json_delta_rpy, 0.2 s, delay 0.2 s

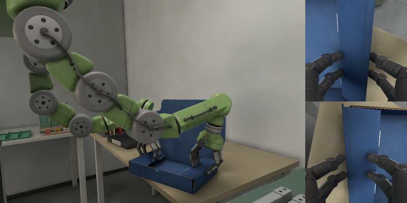R 605 -161 68, -10 25 -96, -35 90 27, 37, tips 18 -26 145, 18 27 146, -18 27 146, -18 -26 146. L 520 124 38, 2 -7 -100, -36 93 -7, 45, tips 18 30 146, 18 -31 147, -18 -31 147, -18 30 147. Base. Camera 58 -739 388, 49 87 -7, 87 -50 -4

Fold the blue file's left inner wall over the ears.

{"right": {"position": {"x": -4.9, "y": 12.9, "z": -2.2}, "rotation": {"roll": -3.6, "pitch": -1.4, "yaw": 0.1}, "grip": 0.36, "thumb": {"thumb_x": 0.0, "thumb_y": -1.7, "thumb_z": 0.0}, "index": {"index_x": 0.0, "index_y": 3.0, "index_z": 0.5}, "middle": {"middle_x": 0.0, "middle_y": 4.0, "middle_z": 1.1}, "ring": {"ring_x": 0.0, "ring_y": -2.4, "ring_z": 0.1}}, "left": {"position": {"x": 0.1, "y": -0.4, "z": 0.0}, "grip": 0.32, "index": {"index_x": 0.0, "index_y": 1.4, "index_z": 0.1}}}
